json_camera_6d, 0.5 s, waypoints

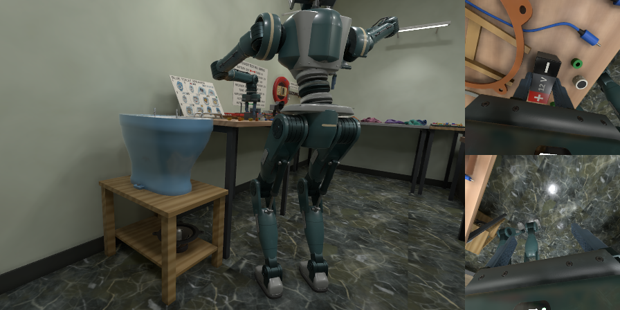R 559 -416 1427, -5 98 18, 97 1 23, 110. L 114 -267 1502, -4 98 18, 84 13 -52, 40. Base. Camera 846, 5 -98 -18
{"right": {"position": [0.559, -0.416, 1.427], "rotation": [-0.226, -0.188, 0.956, 0.973, 0.007, 0.231], "gripper": 0.110}, "left": {"position": [0.114, -0.267, 1.502], "rotation": [0.534, -0.127, 0.836, 0.844, 0.132, -0.519], "gripper": 0.040}, "base": [0.000, 0.000, 0.000]}

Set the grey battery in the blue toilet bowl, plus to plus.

{"right": {"position": [0.559, -0.416, 1.427], "rotation": [-0.225, -0.187, 0.956, 0.973, 0.007, 0.231], "gripper": 0.110}, "left": {"position": [0.115, -0.286, 1.498], "rotation": [0.534, -0.127, 0.836, 0.844, 0.132, -0.519], "gripper": 0.024}, "base": [0.000, 0.000, 0.000]}
